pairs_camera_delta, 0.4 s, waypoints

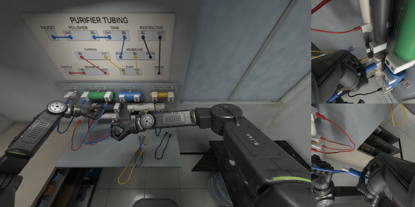R -223 118 497, -96 -26 -8, -27 89 36, 0, tips 15 31 90, 16 45 92, 6 36 53, -8 33 48, -18 33 44. L -287 23 594, 89 -39 24, -13 -72 -69, 0, tips 14 -37 91, 15 -50 91, 5 -38 53, -9 -36 47, -18 -35 43. Base. Head 0 44. Camera 746, 0 -72 -69

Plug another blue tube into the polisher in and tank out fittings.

R: position x=+13 y=-67 z=+7 rotation rx=+13.3 ry=-5.9 rz=-9.0 thumb thumb_x=+3 thumb_y=+20 thumb_z=-14 index index_x=+5 index_y=-22 index_z=-18 middle middle_x=+0 middle_y=+1 middle_z=-2 ring ring_x=-1 ring_y=+2 ring_z=-2 little little_x=+0 little_y=+1 little_z=-1 | L: position x=+0 y=+0 z=+0 rotation rx=+0.0 ry=-0.1 rz=-0.1 thumb thumb_x=+7 thumb_y=-27 thumb_z=-26 index index_x=+7 index_y=+27 index_z=-23 middle middle_x=+0 middle_y=+0 middle_z=+0 ring ring_x=+0 ring_y=+0 ring_z=+0 little little_x=+1 little_y=+1 little_z=+1 | base forward=+0 left=+0 turn_left=+0.0 | head pan=-0.1 tilt=+0.0
